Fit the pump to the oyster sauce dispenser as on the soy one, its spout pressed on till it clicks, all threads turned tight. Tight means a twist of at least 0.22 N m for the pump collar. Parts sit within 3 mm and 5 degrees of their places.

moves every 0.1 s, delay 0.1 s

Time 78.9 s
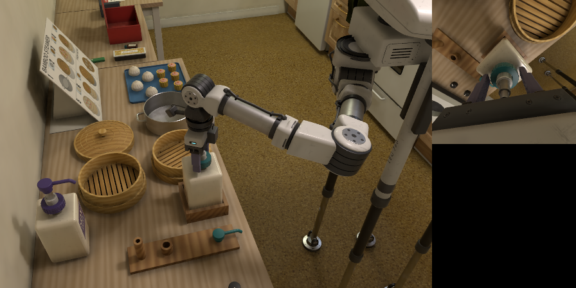C542 R491690444500600501528500596064e573649409

R500480500
R504475497499499501500e503485501
R509476492499497503500e513486498
R517484485498493505500e526493494
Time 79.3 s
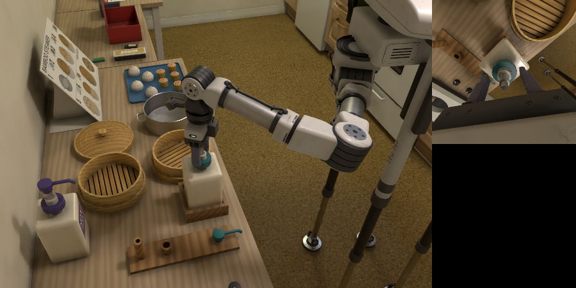C542 R491683444499600500528500596064e573645409

R524493479498490508490e540500491
R531501472497487510500
R536505467497485512500
R534512467497484514500
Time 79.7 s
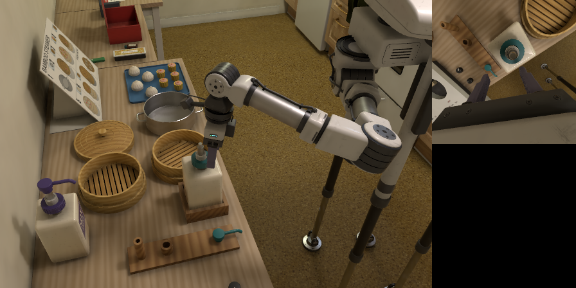C542 R501679435488599496514506599064e590644405

R527519469497483514500e558523501
R517528474497483514500
R508536478498483515500
R498543483498484515500
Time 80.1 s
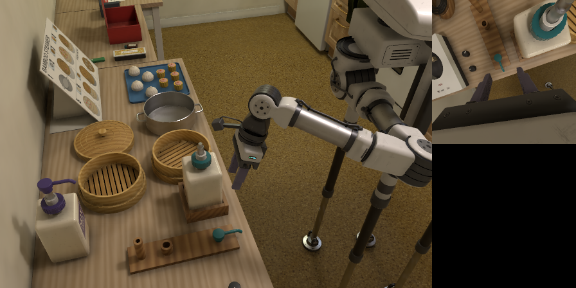C542 R513687422469594486487510599054e615655405

R491548487498485515500
R488549490499486514500
R488546491500487513500
R490538493499489511500
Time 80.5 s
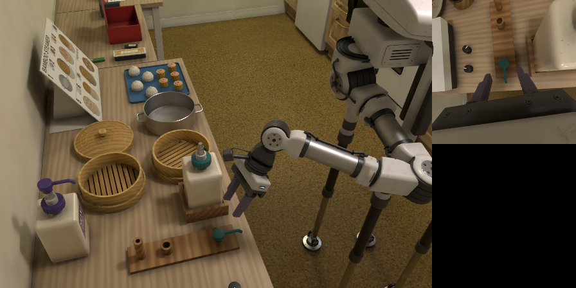C542 R510705416455586477465507594054e624674408

R492529495499492509500
R495519497500495506500
R498511497500497503500
R499505499
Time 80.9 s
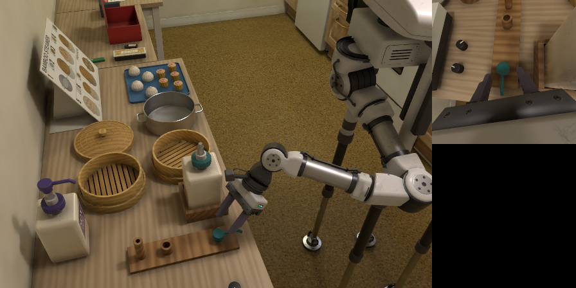C542 R506720413446578470451499587054e626688413

hold
R499500500500500500500
hold
R500500500
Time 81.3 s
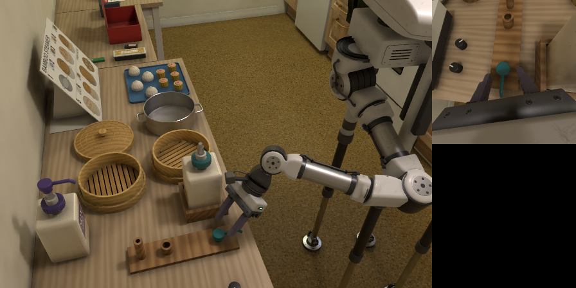C542 R506721413445578469450499587054e626689413

hold
hold
R496506497
R492513494
R490516494
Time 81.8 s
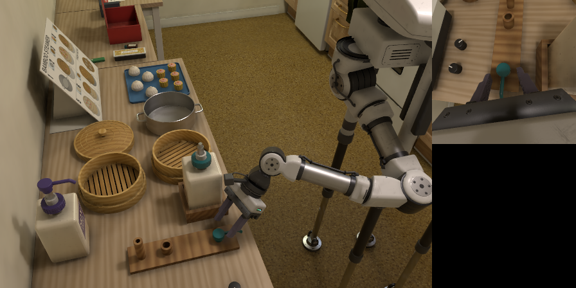C542 R505723412445578469450499587054e625689413

R490515494
R493511495
R495507497
hold
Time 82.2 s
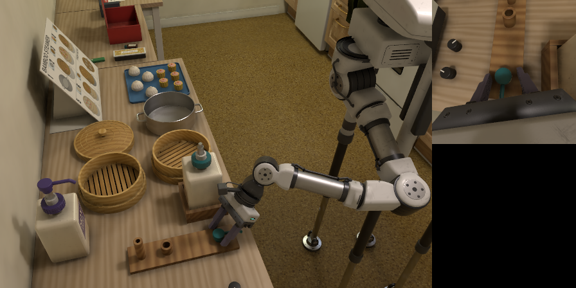C542 R501729410445578469450499587054e622692413

R500501500
R500500500500500501467
R500500500
hold
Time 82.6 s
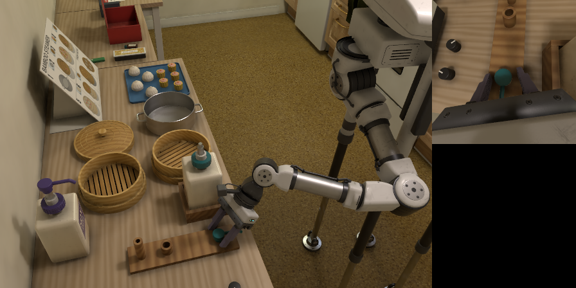C542 R500729410444577469450499587054e622692414

hold
hold
hold
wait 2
R500490500
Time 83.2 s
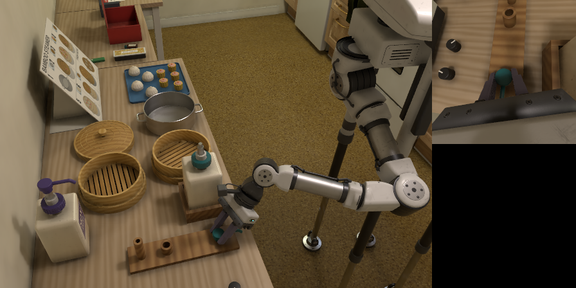C542 R500729410444577469450499587032e622692414

R500478500
R500465502
R499455503
R498449506
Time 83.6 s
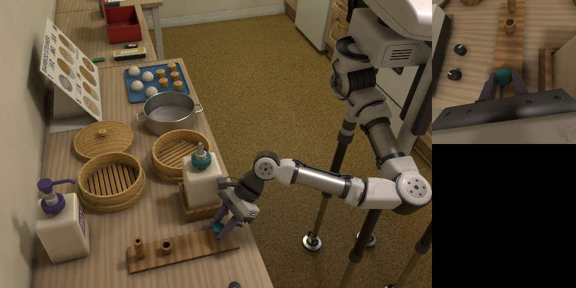C542 R501721410444577469450499587032e621688412

R497448509
R497447512
R496448515
R495449518500501500500
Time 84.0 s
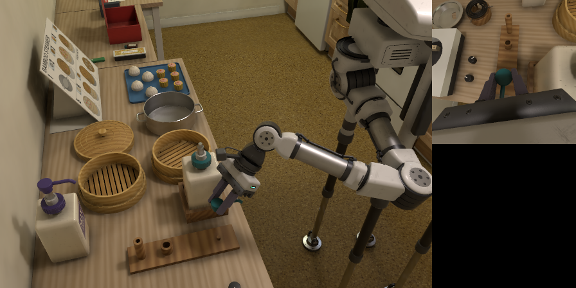C542 R500698413445577469450499587032e617676407

R494451521
R494454523
R494458523
R495465520
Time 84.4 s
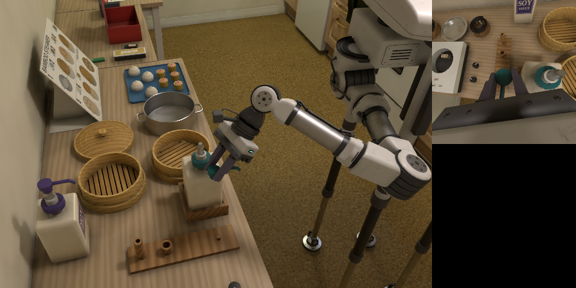C542 R498677423444577469451499587032e607663404

R496473515
R497483510
R498491505
R499496502
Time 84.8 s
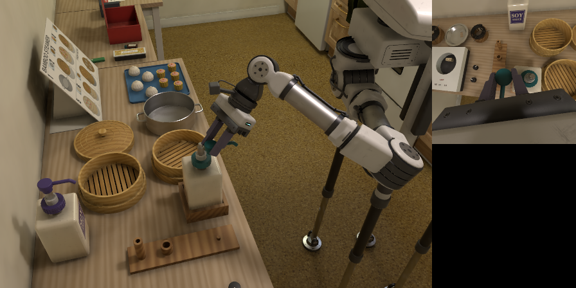C542 R496665429445577469451499587032e600654404

hold
R500499500
hold
hold
hold
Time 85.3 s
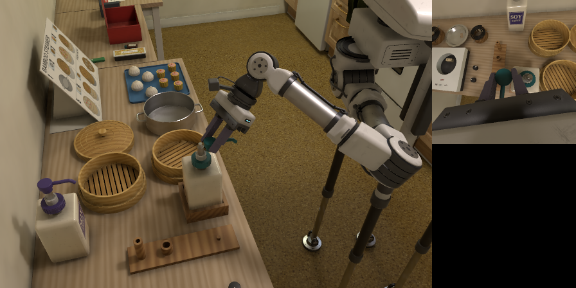C542 R496663430444577469451499587032e600653404

R496502507
R492503515500501500500
R489504522
R487505525
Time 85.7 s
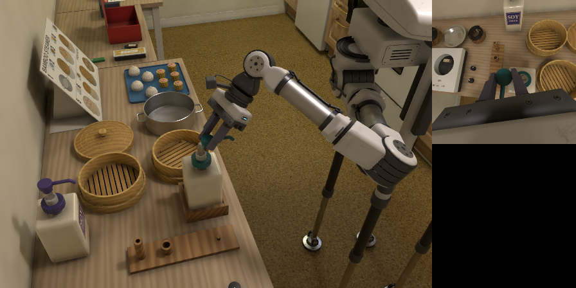C542 R494664434444577470451499587032e597653404

R488506523e479493502
R491507518e485493502
R495509510e492500501
R498512505
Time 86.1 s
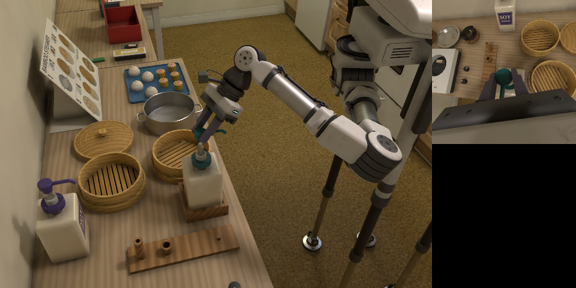C542 R489667443444577470451499587032e588650405

R499513502
R500513500
R500511500
R500508500
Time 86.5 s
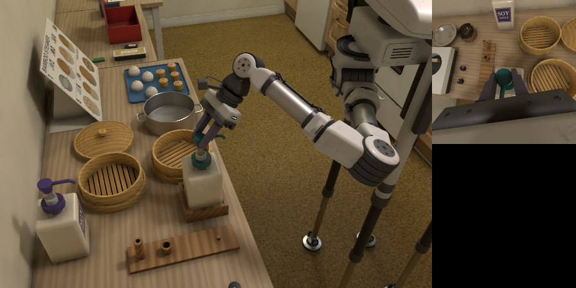C542 R489673444444577470452499587032e588653405

R500504500
hold
hold
R499508499501500498500
R498513499501500497500
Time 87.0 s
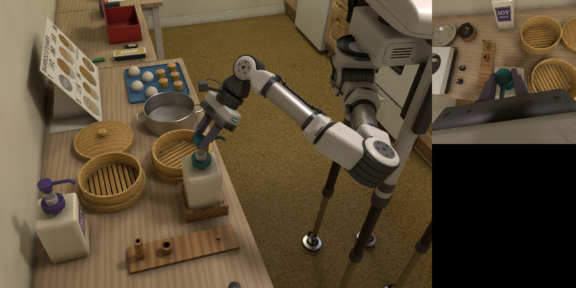C542 R489673444444577470452499587032e588654405

R498518499502500496500
R497522498
R497523499
R497522499
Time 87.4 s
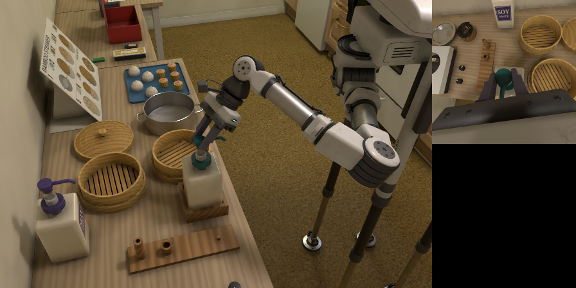C542 R489674444444577470451498587032e588655405

R498514499501500496500
R499504500501500498500
R499495500500500499500
R500486500
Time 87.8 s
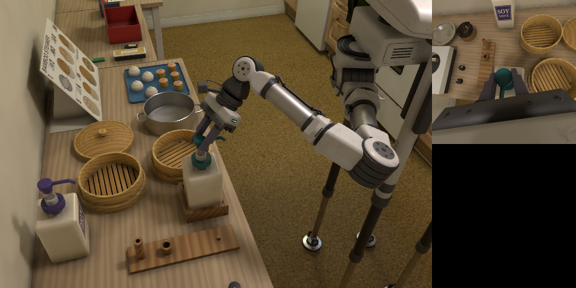C542 R489674444444578470451499587032e588655405

R501483501500500501500
R501490501
R500496500
hold
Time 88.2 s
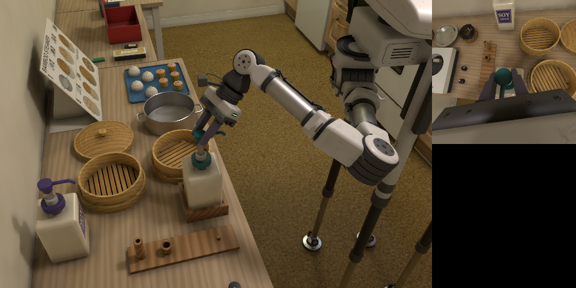C542 R489669444444577470451499587032e587652405

hold
hold
R500507500
R500513500
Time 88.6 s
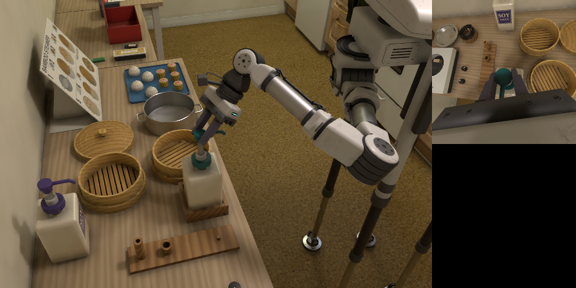C542 R489669444444577470451499587032e587652405

R500512500
R500508500
hold
R500501500
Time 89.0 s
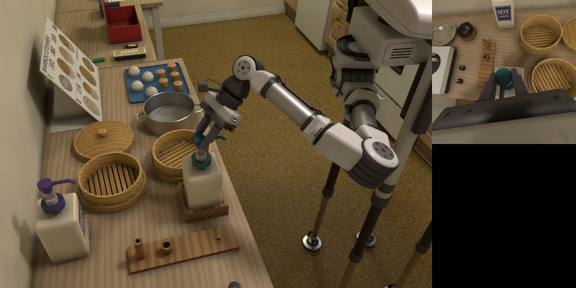C542 R489674444444577470451499587032e588655405

hold
hold
R500500500500500500522
hold
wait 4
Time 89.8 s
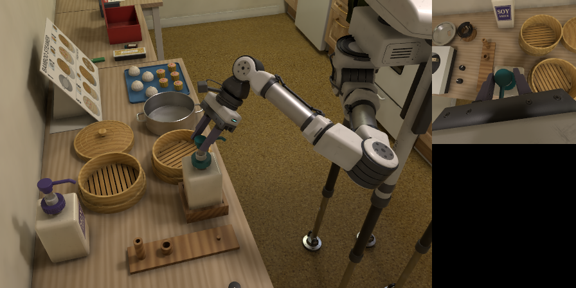C542 R489674444444577470451499587047e588655405

hold
hold
R502497501
R505491503
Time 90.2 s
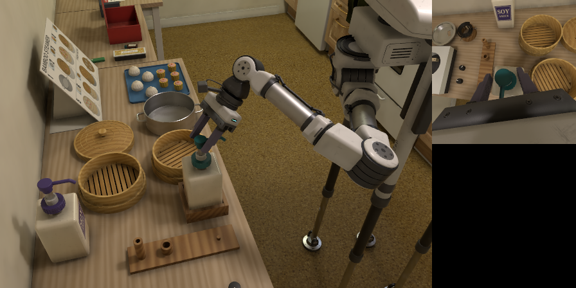C542 R489674444444577470451499587054e588655405

R509482505e503487500
R513474508e504482500
R515470509
R515470509
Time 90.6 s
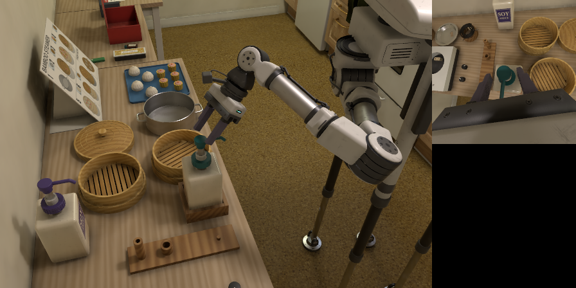C542 R493667446444577470451499587054e589650405

R513473508e505478502
R511478506e511473503
R508485504e511477503
R504491503
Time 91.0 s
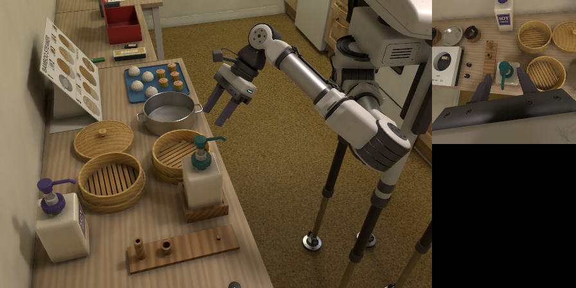C542 R499655449444577470451499587054e591640406

R502496501
hold
hold
R500499500
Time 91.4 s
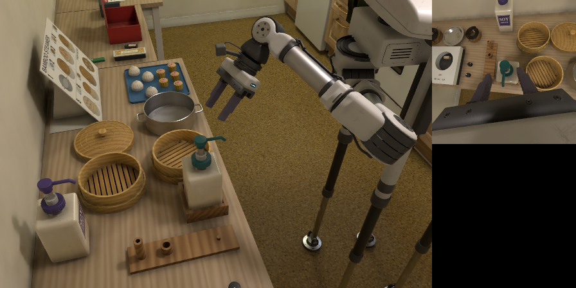C542 R500653450444577470451499587054e592637406

hold
R500500500
hold
hold
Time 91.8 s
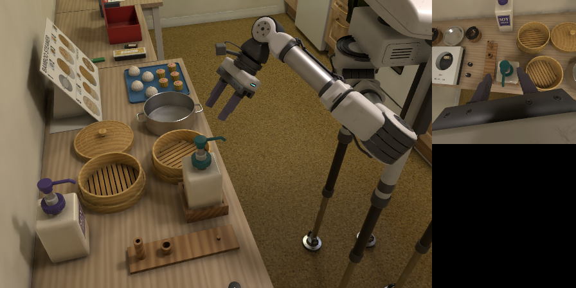C542 R500652450444577470451499587054e592637406

hold
hold
hold
hold
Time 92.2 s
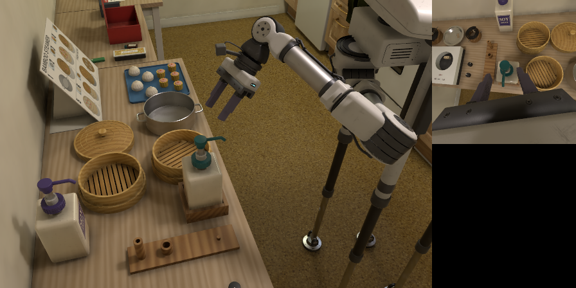C542 R500652450444577470451499587054e592637406

hold
hold
hold
hold
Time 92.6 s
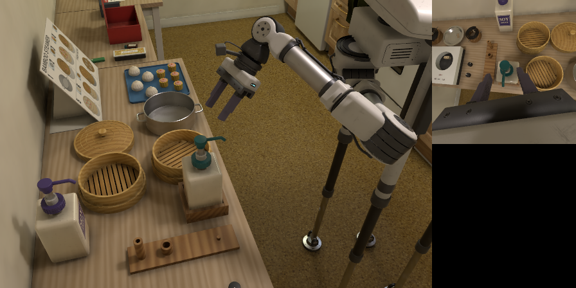C542 R500652450444577470451499587054e592637406

done
